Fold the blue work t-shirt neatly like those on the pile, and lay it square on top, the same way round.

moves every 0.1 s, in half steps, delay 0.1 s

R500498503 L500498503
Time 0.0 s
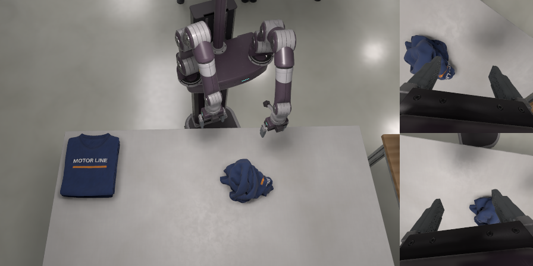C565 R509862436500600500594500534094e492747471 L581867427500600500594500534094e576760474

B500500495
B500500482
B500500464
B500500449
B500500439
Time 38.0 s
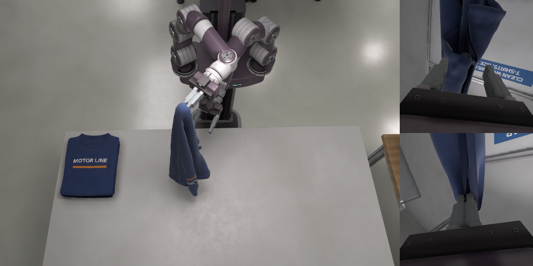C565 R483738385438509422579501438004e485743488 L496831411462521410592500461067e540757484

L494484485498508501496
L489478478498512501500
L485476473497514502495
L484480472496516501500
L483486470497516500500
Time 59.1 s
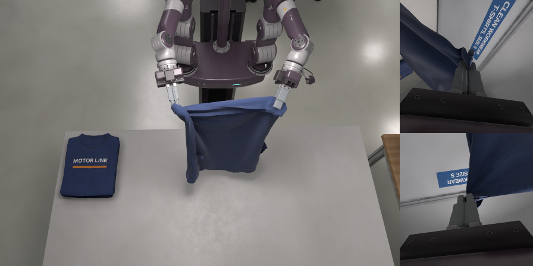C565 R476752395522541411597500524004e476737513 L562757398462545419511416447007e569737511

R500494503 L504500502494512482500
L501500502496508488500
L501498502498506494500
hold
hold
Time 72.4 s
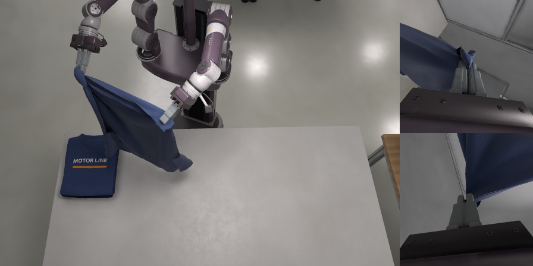C565 R387753432483539409596487476004e435738542 L462759382433545441473411463007e513738483

R517502520496510488500 L472502461490504497500
R517504520496510488500 L470502463492504499500
R519504519496510488500 L468502464490502500500
R520502517496510488500 L467502465489502498500
R522502516496512488500 L465502466490504497500
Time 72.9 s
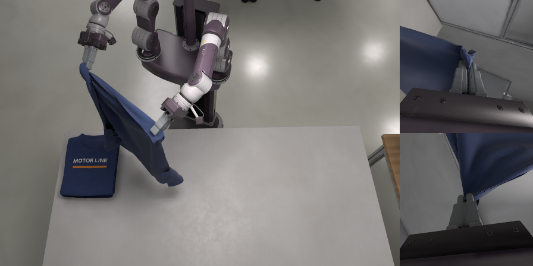C565 R392754437479538410591475468004e438740549 L454760371432541439471409471007e509741472

R523502515496510488500 L465502469490504497500
R527504513496510488500 L465502469489504498500
R527504513496510488500 L463500470489502498500
R528502511496510488500 L461502471492504499500
R527502510496510488500 L460502472490504497500
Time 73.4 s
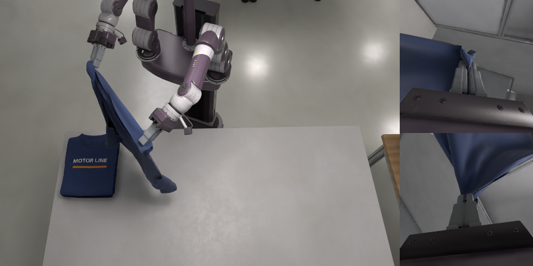C565 R397755440474537411585466461004e437742555 L445761363432539438467408478007e505744465

R529502509495510486500 L460502472489504498500
R530504507495510486500 L459502475489502498500
R532504506497510485500 L459502478492502499500
R532504503496510488500 L457500479490504497500
R531504502496510488500 L457500482489504498500
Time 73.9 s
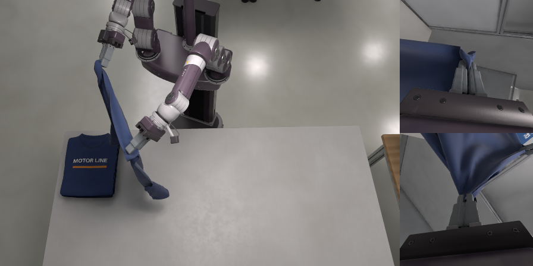C565 R404757442469537412577455454004e431743560 L434763356431536437465408486007e500749456

R533504501495510486500 L455502483489504498500
R533502501495510486500 L455502486492502499500
R533502498496510488500 L456502488492502499500
R528502497496510488500 L463500490492504499500
R523502498496508491500 L471498491492504499500
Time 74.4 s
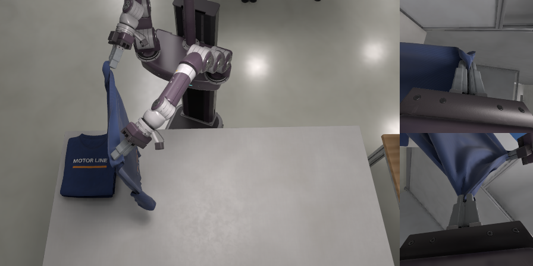C565 R412758441465537414566445449004e422743558 L422764351430533437462408495007e493756449

R517500500498504494500 L482498493
R511500502498502497500 L492496499
R507498502499502498500 L497496502497500500500
hold
hold
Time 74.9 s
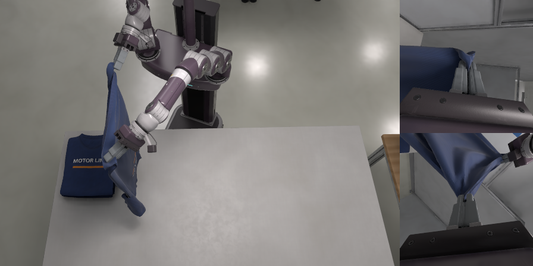C565 R415758440463537415561441447004e419742556 L417764349429531437461408499007e490760446

hold
hold
hold
hold
hold
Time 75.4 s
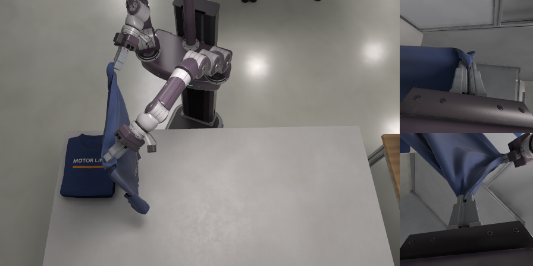C565 R415758440463538415561441447004e420742556 L417764349429531437461408499007e490760446

hold
hold
hold
hold
hold
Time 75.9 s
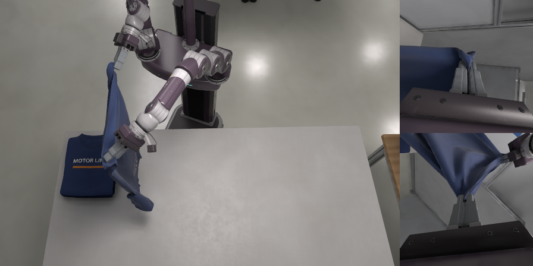C565 R415758440463538415561441447004e420742556 L417764349429531437461408499007e490760446

hold
hold
hold
hold
hold
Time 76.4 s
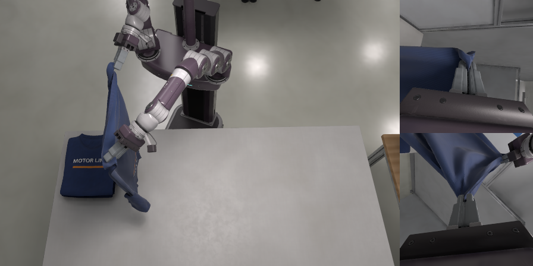C565 R415758440463538415561441447004e420742556 L417764349429531437461408499007e490760446

hold
hold
hold
hold
hold
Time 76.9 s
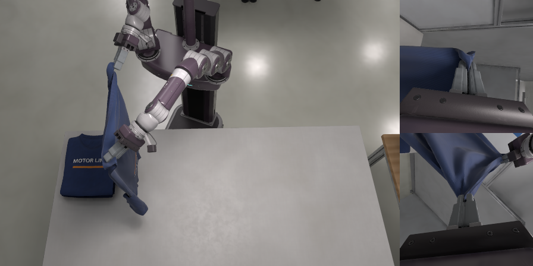C565 R415758440463538415561441447004e420742556 L417764349429531437461408499007e490760446

hold
hold
hold
hold
hold
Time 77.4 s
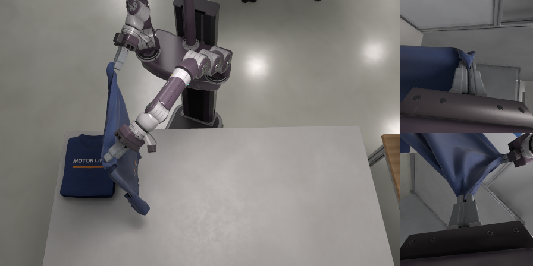C565 R415758440463538415561441447004e420742556 L417764349429531437461408499007e490760446

hold
hold
hold
hold
hold
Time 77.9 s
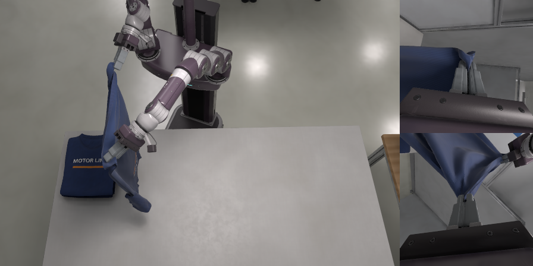C565 R415758440463538415561441447004e420742556 L417764349429531437461408499007e490760446

hold
hold
hold
hold
hold
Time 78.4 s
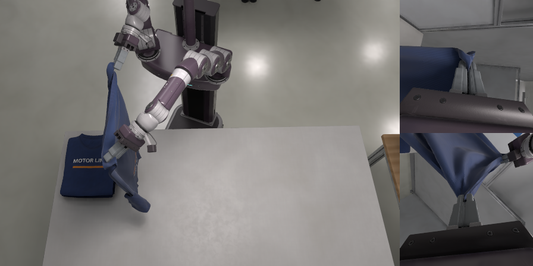C565 R415758440463538415561441447004e420742556 L417764349429531437461408499007e490760446

hold
hold
hold
hold
hold
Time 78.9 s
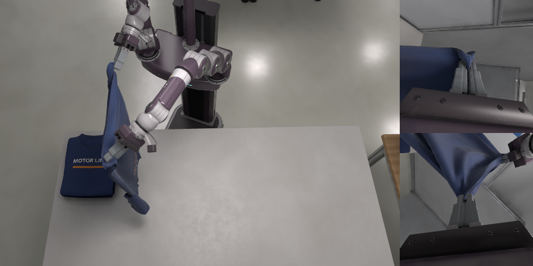C565 R415758440463538415561441447004e420742556 L417764349429531437461408499007e490760446

R502504503502500499500 L504504502
R505512504503498498500 L506510501500500497500
R509524506505496496500 L510520500501502494500
R513536508507494492500 L513534501502504493500
R520548510512490489500 L520548500503504490500
R526558511514488489500 L527556500503504488500
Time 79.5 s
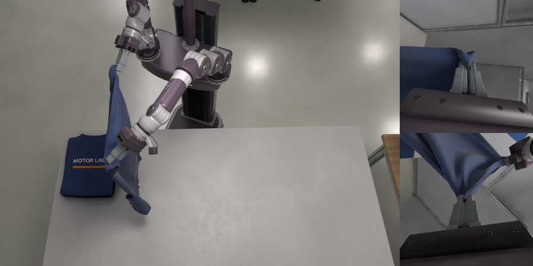C565 R417765441468543416560441447004e420742556 L419770349429535439457410499007e491759446

R531560512516488488500 L530560500502506486500
R534560512515488487500 L533558501502506486500
R537556513515488487500 L536554501503504488500
R537554513513490488500 L537550503503504490500
R541552512512490489500 L540550503501504492500
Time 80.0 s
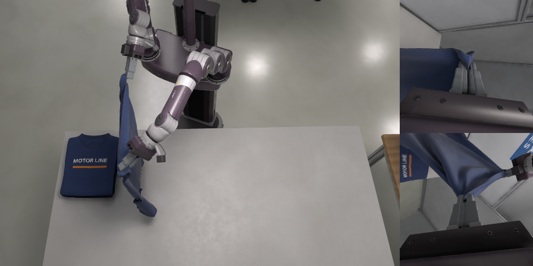C565 R425781443482557420560441445004e420742556 L427786348431544442447415499007e495759445

R544550510510490490500 L542548504501502492500
R549548509510490490500 L547544503501502492500
R550548508512490489500 L550544503504502492500
R554546505512490489500 L552542504502502493500
R555544507511490492500 L552544506501502492500
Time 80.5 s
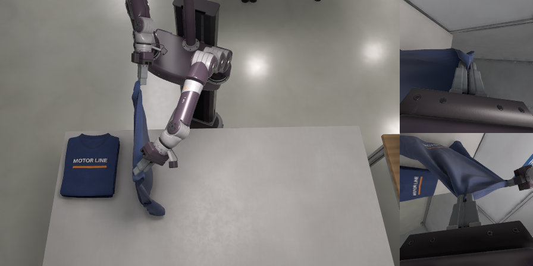C565 R437794444495566425559441445004e419740550 L439798348433550445441419498007e500757445

R556544508510490490500 L552542506501502492500
R556544508510488490500 L553542508501502492500
R555544507510488490500 L552542506501502492500
R556544506512490489500 L554542505503502490500
R554544505512494489500 L551542505
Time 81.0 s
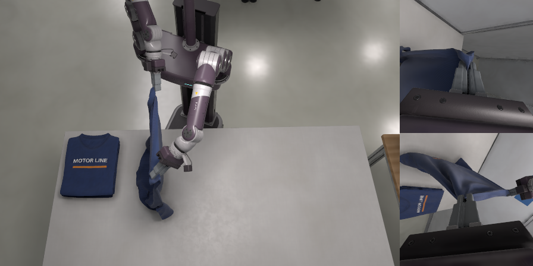C565 R452806445507572431560442445004e421738541 L453810349436555447436423499007e505757444

R552544506512496489500 L549542506502502493500
R550544508512500489500 L549542506502502493500
R549546509512502489500 L549540506502502493500
R549546509512502489500 L549542506502500493500
R550544508513502488500 L549542506502500493500
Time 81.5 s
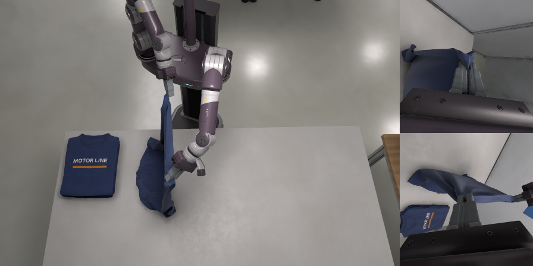C565 R464817446514578439556443440004e425737532 L465821350438559449432427498007e509759442

R550544508514502489500 L548540504502502493500
R550544508513502491500 L548540504502502493500
R549544506512504489500 L548540504500502493500
R549544506512504489500 L548540507500502493500
R550544508512504489500 L549540506502502493500
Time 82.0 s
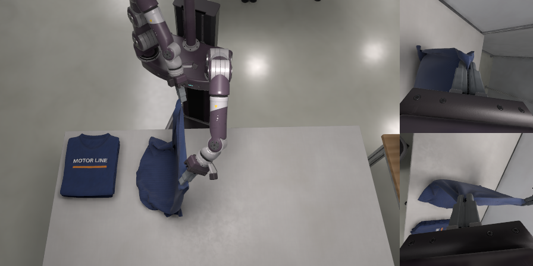C565 R478830447520584449548446431004e435738518 L479833350441564451427431498007e515762438

R549542506512502489500 L548540507502500493500
R542536506510502490500 L541534505501500494500
R534528505508502491500 L531526505502500496500
R521518505505502494500 L519514506
R512510503 L511506504500500497500
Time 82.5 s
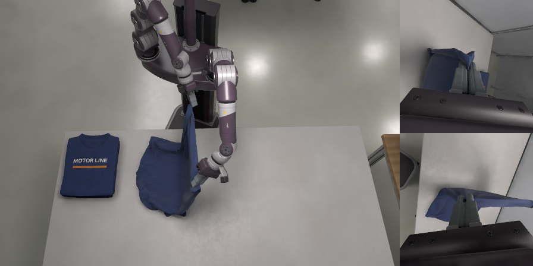C565 R489840447526586456543450425004e443741510 L490843351443567453424435498007e520766436

R504504505502500499500 L504502505
hold
hold
hold
hold
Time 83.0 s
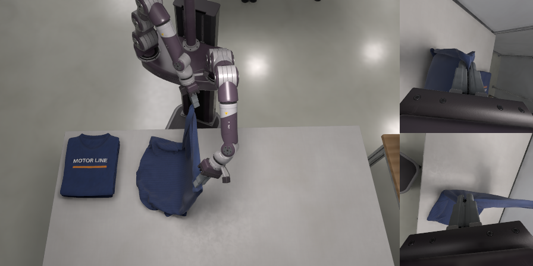C565 R490841448526587457542450424004e444742509 L491844351444568453424435497007e520766436

hold
R498500504 L498496504
hold
L497496502
R498498504
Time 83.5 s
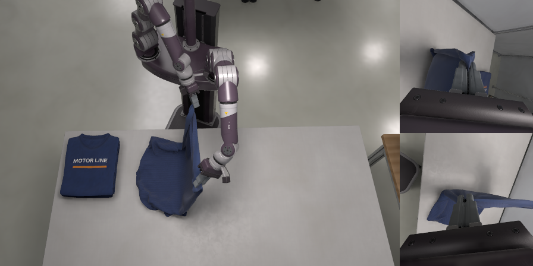C565 R490841447526587457542450424004e444742509 L491844351444568453424435497007e520766436

hold
hold
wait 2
R496494505 L498494504500502500500
R492488506498498501500 L494488505
R486480505495498504500 L489480506501504502500
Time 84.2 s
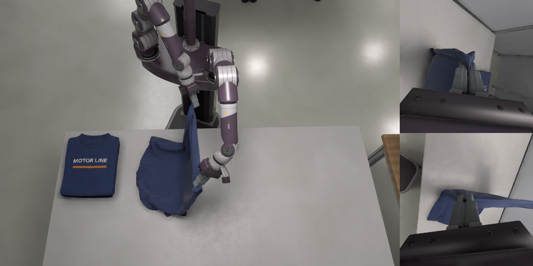C565 R490840448526586457543450425004e443741510 L491843351443568454424435498007e520766436

R479470505492498503500 L486472508500506503500
R472458506491496504500 L484462509500508503500
R466448508488494507500 L480454510501510504500
R466444508486494508500 L480450510502512506500
R466444508488494507500 L480452510502512506500
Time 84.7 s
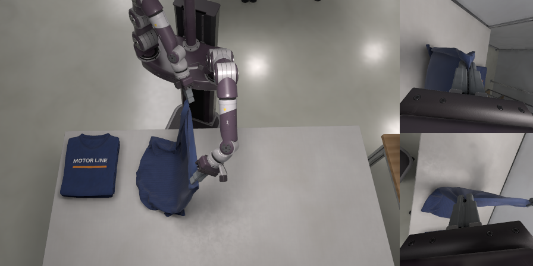C565 R483829449525583450548445432004e434738520 L486833353437566459426432503007e519763438

R468444507488494507500 L483450510501512504500
R468444507486494508500 L486450511501512504500
R468442507486494508500 L487448512505510506500
R469442508486496508500 L487450512508508507500
R469442508487498509500 L487450512509508508500
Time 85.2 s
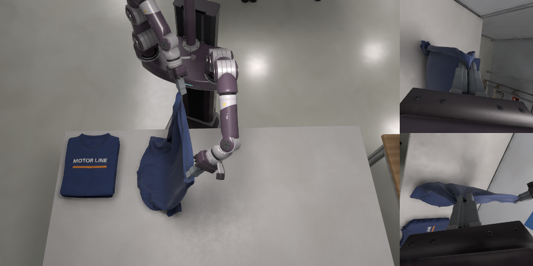C565 R474814450523578442555440442004e424737532 L483821355431564467430429507007e519761439

R469440508487498509500 L489450513510508510500
R470440510486496508500 L489450513512506509500
R472440509486496508500 L489450513512506509500
R472440509486498508500 L491448514513508511500
R473438507486498508500 L492446513513508511500
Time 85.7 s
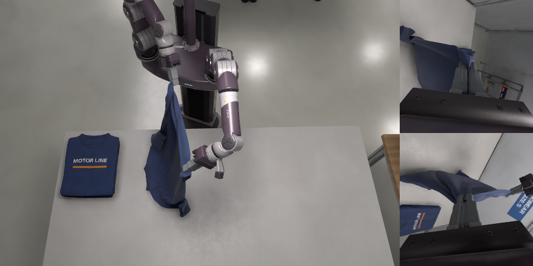C565 R466799452519572433561438451004e416739544 L480808358424561479437423503007e520762438

R475438506486498508500 L492448513513506511500
R475438506488500507500 L495448514512506509500
R476438505486500505500 L495448514513506508500
R476438505486500505500 L496448515514508509500
R478436504486500505500 L498448514514508509500
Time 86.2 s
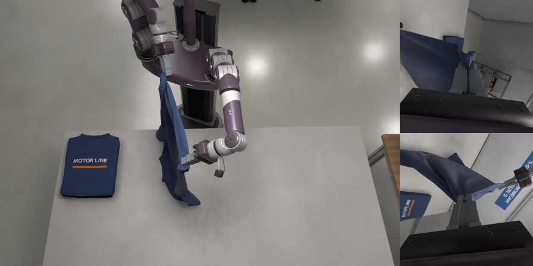C565 R460783453516564425565436459004e410742551 L479794361419557491443418497007e521766434

R478438504488502504500 L499448513513506508500
R482446503490502503500 L501456512512504506500
R487458502492500503500 L501464512510504507500
R491470502494500502500 L500476510506504505500
R494482502496500501500 L500486507505502504500e506552471
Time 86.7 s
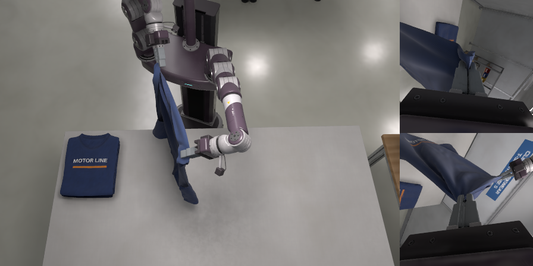C565 R456771453514559421567435463004e408743555 L479785363416554499446416491007e522774429

R498490504 Le505540479
R498496504498500501500
L498496504
R499498506
hold
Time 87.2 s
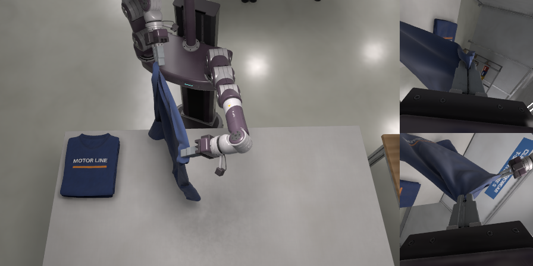C565 R456770453514558420567435464004e408744555 L479784363415553501447416490007e523781425

hold
hold
hold
hold
hold
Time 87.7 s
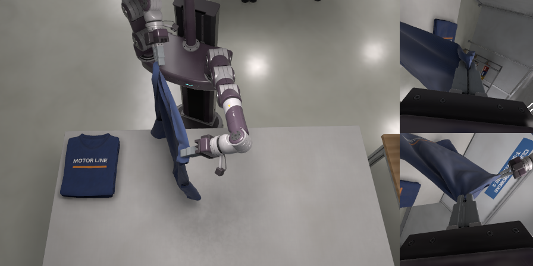C565 R456770453514558420567435464004e408744555 L479784363415553501447416490007e523781425

hold
hold
hold
hold
hold
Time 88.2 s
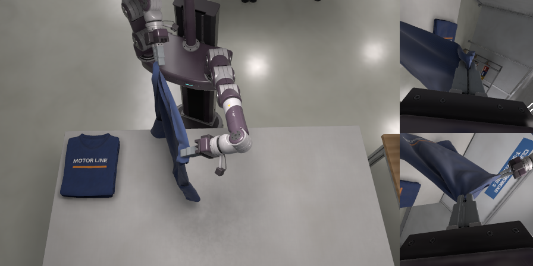C565 R456770453514558420567435464004e408744555 L479784363415553501447416490007e523781425

hold
hold
hold
hold
hold
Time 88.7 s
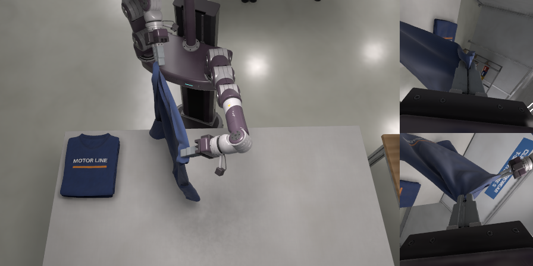C565 R456770453514558420567435464004e408744555 L479784363415553501447416490007e523781425

hold
hold
hold
hold
hold
hold
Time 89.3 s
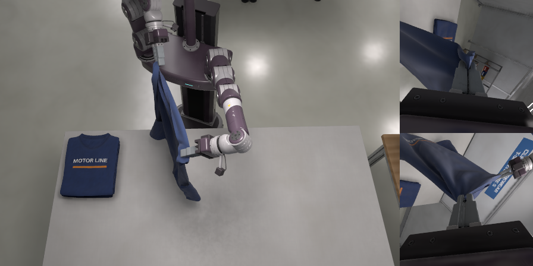C565 R456770453514558420567435464004e408744555 L479784363415553501447416490007e523781425

hold
hold
hold
hold
hold
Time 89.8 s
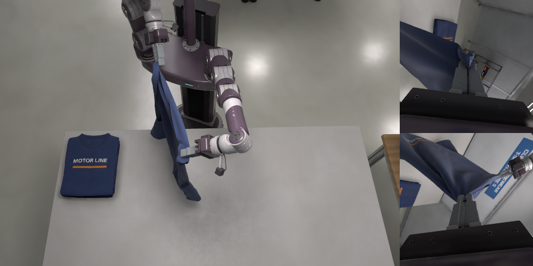C565 R456770453514558420567435464004e408744555 L479784363415553501447416490007e523781425

hold
hold
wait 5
R504502505 L502500503
R506506505 L504502502497500500500e502494499
R513512508502498499500 L509508498e504488505
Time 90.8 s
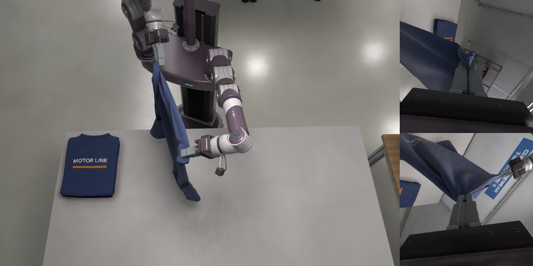C565 R456770453514558420567435464004e408744555 L480784363415553501447416490007e523781425

R522520509505498496500 L512514496496500498500e504482509
R530528510508498497500 L516520495495500496500e506480511
R536534511508498497500 L521526495495500496500
R538538512508498497500 L522528493495500496500
R538540512509496496500 L522528493495498494500
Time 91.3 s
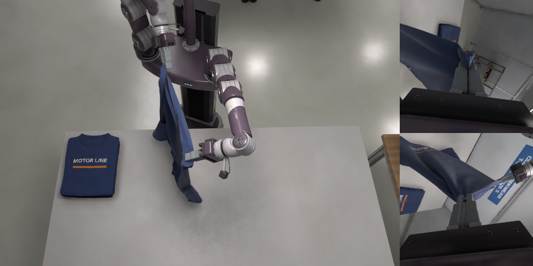C565 R463777454516562423566435461004e408742550 L484790361416555499445417494007e524778427

R537538510509496496500 L522528493495498494500
R537538510509498496500 L522528496494500495500
R537538510511498494500 L522530496492500496500
R536540508511498494500 L521532495492500493500
R536540508511500494500 L521530495492500493500
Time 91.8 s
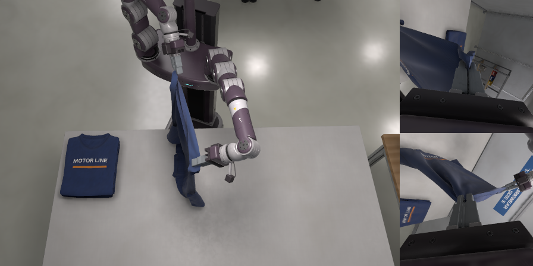C565 R474789456520569430564437456004e413739542 L490799358419559495441419499007e527776428

R535540507512502493500 L521530495491500492500
R535538507511502492500 L521530495490500493500
R535540507511500492500 L520532497490502493500
R535540507512500493500 L520532497491502492500
R534540505512502493500 L521530495491500492500
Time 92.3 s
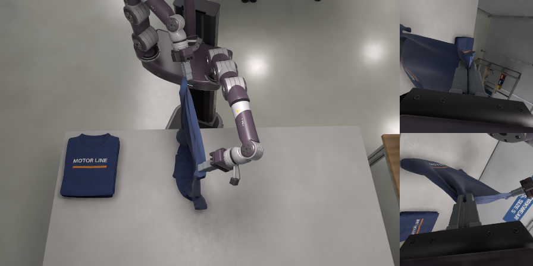C565 R484800456523575438559438448004e420737534 L496808356423564491436423506007e528775429

R534540502511502492500 L521532495491500492500
R534538502511502492500 L520532497490500493500
R528532504510502493500 L517526500490500493500
R521524505508500494500 L513520501492500493500
R512516503505500496500 L506510501
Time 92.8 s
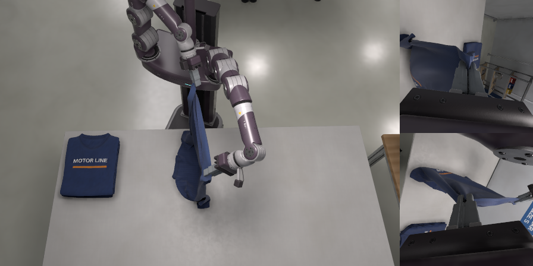C565 R492809456526579444555440442004e427737529 L501816355427567486432428511007e529774430

R507510502503500498500 L503506500498500497500
hold
hold
hold
hold
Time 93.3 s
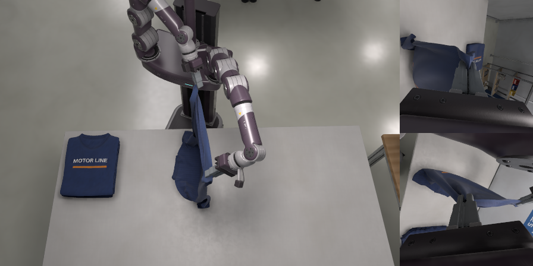C565 R494812456528579446555441441004e430737527 L502818354428568485430429512007e530774430

hold
hold
hold
hold
hold
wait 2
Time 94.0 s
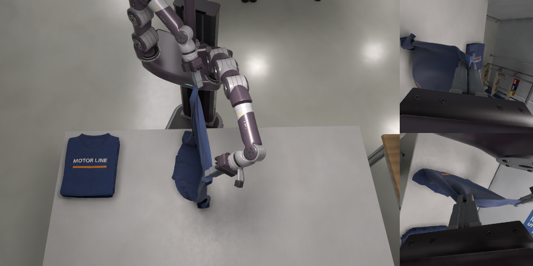C565 R494811456528579446555441441004e430737527 L502818354428568485430429512007e530774430

hold
hold
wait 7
B499501500
B496509500
B491522500
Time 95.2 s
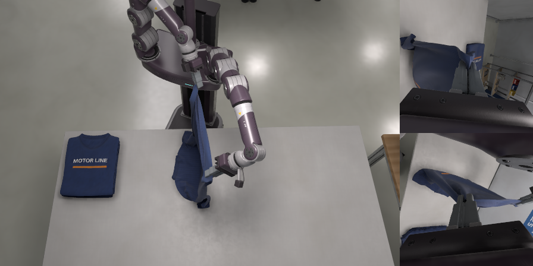C565 R494811456528579446555440441004e431737527 L502817355428568485430429512007e531774430

B486536500
B481546500
B478554500
B477557499
B478555499
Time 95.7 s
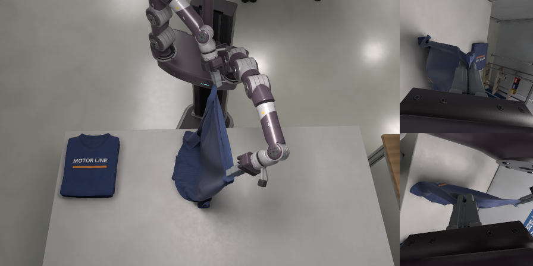C565 R519811457527579446555441441004e451737527 L527817355428568485431429512007e551774431

B480549500
B483540500
B488528500
B494515500
hold
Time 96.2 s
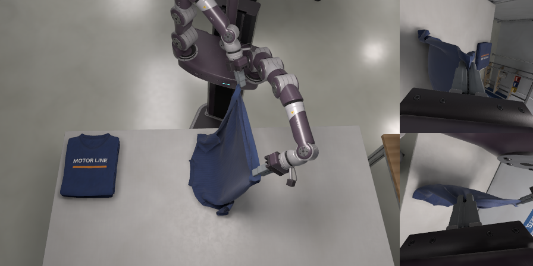C565 R542811457527579445555441441004e475737529 L550817356428568485431429512007e575774432

hold
hold
hold
hold
hold
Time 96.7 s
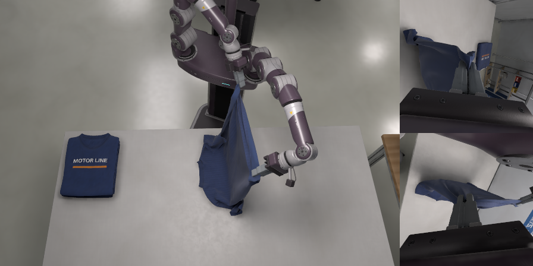C565 R541812457527579446555441441004e477737528 L549818356428568485430429512007e577774431

hold
hold
hold
hold
hold
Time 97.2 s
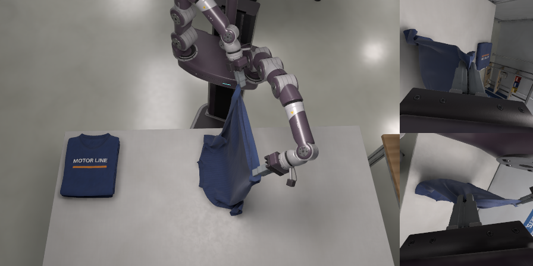C565 R541811457527579446555441441004e477737528 L549817356428568485430429512007e577774432

hold
R498498504
R495498504 L495498504 B500501500
R494498505 L492498503 B499502500
R492498503 L492496503 B499503500
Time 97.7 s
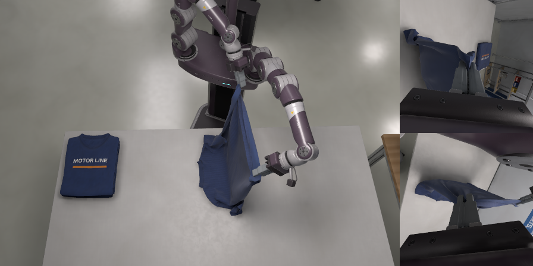C565 R541811457528579446555441441004e477737528 L549818356428568485430429512007e577774432

R492498503 L492496503 B499503500
R491498504 L490496503 B498504500
R486498505 L487498502 B498505500
R484498505 L485498503 B498507500
R484498505 L485498503 B497507500
